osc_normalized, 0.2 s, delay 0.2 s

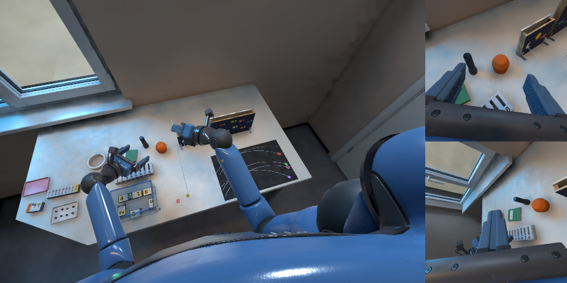R 562 0 307, 70 61 -38, 12 -62 -78, 0. L 579 194 168, 69 -51 -51, -67 -72 -17, 94. Base. Head -16 57. Camera 98 -19 893, 52 -15 -84, -28 -96 0

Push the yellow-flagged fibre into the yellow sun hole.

[0.045, 0.108, 0.012, 0.117, 0.066, -0.085, 1.00, 0.000, 0.000, 0.000, 0.000, 0.000, 0.000, -1.00, 0.000, 0.000, 0.000, 0.000, 0.000]
